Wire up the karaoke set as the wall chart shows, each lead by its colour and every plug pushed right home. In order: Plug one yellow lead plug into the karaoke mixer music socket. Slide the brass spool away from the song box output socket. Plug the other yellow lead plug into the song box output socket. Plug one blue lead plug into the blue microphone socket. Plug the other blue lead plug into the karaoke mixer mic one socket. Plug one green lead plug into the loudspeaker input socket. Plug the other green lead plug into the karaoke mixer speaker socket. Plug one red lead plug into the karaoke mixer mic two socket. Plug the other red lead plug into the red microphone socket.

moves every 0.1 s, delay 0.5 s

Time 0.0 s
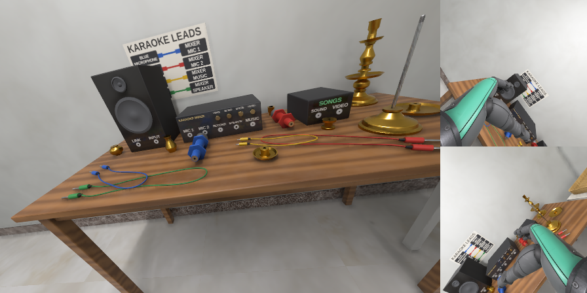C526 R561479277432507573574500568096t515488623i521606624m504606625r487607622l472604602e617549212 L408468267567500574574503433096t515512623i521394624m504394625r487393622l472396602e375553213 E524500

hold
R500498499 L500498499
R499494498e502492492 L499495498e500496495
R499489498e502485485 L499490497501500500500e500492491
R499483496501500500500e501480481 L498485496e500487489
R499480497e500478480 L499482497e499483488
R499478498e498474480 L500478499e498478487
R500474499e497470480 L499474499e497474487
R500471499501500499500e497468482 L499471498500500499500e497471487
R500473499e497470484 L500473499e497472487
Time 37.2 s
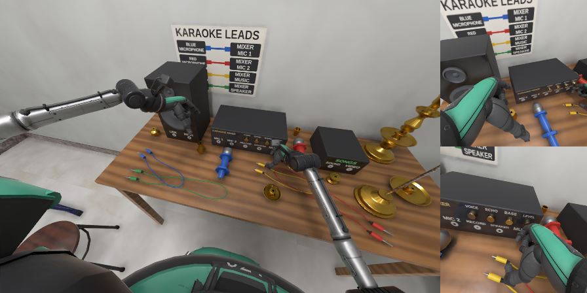C548 R557634352461589522546498589036t515512612i515580614m506544574r490541566l479539560e577601235 L478587358552585492484500401072t515512623i515395624m506456575r490460566l479461559e387540280 E514545

R502499503i500504500
hold
Ri501504500
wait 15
Ri501503499
hold
hold
hold
Ri501504500
hold
hold
hold
hold
hold
Ri500504500
hold
hold
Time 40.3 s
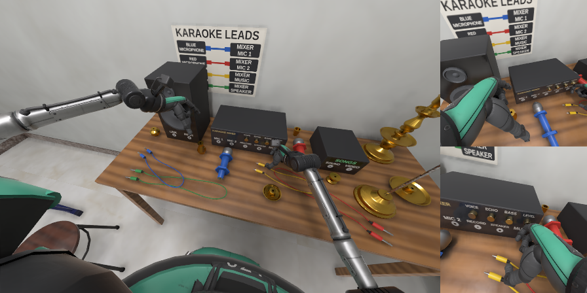C548 R557634352460589522546499589037t515512612i515582614m506544574r490541566l479539560e577601235 L478587358552585492484500401072t515512623i515395624m506456575r490459566l479461559e387540280 E514545

hold
Ri501504500
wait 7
R499503508t500498503i501505502
R496508514498499501500t500495509i502511511
R494514518t502493510i502511511
R494517517t501496507e501494518
R497516509498499500500t500498503i500497501e507494511
R501511502i499499499e508496505
R502507500t499499500e504498502
R501503500500500501500i499503499e502499500
Ri499503499
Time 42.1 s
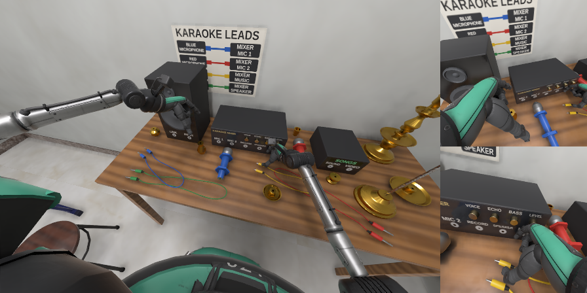C548 R555638357459589520545500589049t516505622i516593625m506544574r490541566l479539560e575601239 L478587358552585492484500401072t515512623i515395624m506456575r490459566l479461559e387540280 E514545

hold
hold
Ri500504499
R501502501i500504499
R501505501i500505499
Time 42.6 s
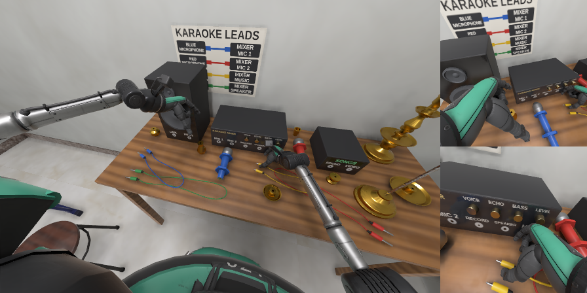C548 R554643358458589520545501589047t515504623i515587625m506544574r490541566l479539560e577599242 L478587358552585492484500401072t515512623i515395624m506456575r490459566l479461559e387540280 E514545

R500500500
R501498501i500506499
hold
hold
hold
hold
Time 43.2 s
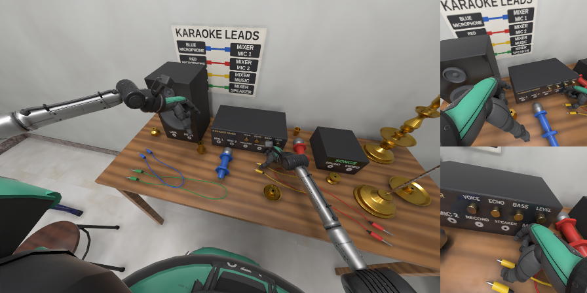C548 R554644358459589520545501589047t515504623i515588624m506544574r490541566l479539560e577599242 L478587358552585492484500401072t515512623i515395624m506456575r490460566l479461559e387540280 E514545

hold
R498497491500500499500i501506499
R494496482501501499500
R491498476i500501500
R491499478t500501498i500494496
R494500487t500506493i500487488
Rt501512484i501486485
R501501503t501511485i501488489
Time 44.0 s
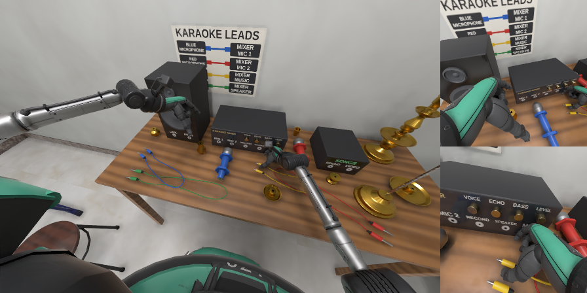C548 R554643357459589520545501589049t515504623i515591623m506544574r490541566l479539560e577600241 L478587358552585492484500401072t515512623i515395624m506456575r490459566l479461559e387540280 E514545

R503501506t501511491i501490496
R503502506t500508497i500497499
R503504505t500505499i500496500
R502505504i500498500
R501504503
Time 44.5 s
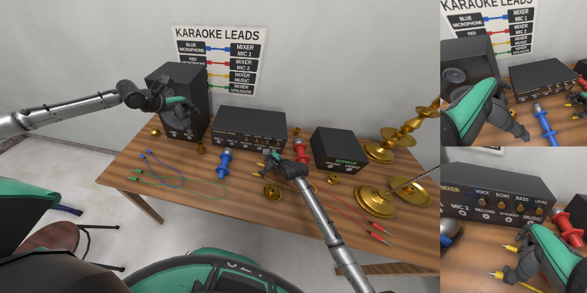C548 R550642349460589521546500589036t516511616i516580612m506544574r490541566l479539560e576602233 L478587358552585492484500401072t515512623i515395624m506456575r490460566l479461559e387540280 E514545

R501504502t500501500
R501504501t500500499i500497499m500500499l500500499
R501503500t500501500i500500499m500499500l500499500
R500503500i500501500
hold
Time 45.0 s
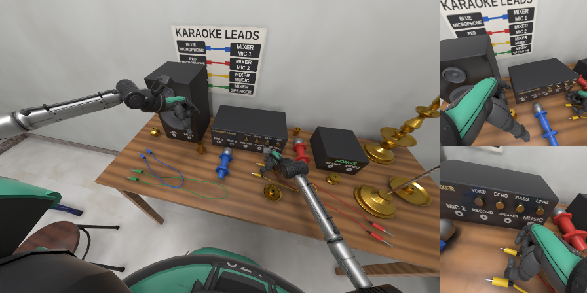C548 R552644351459589520546500589020t516523606i517571608m506544574r490541566l479539560e576601235 L478587358552585492484500401072t515512623i515395624m506456575r490459566l479461559e387540280 E514545

R500500500
Rm500501500l500501500
hold
hold
R499502499t501503500i500496500
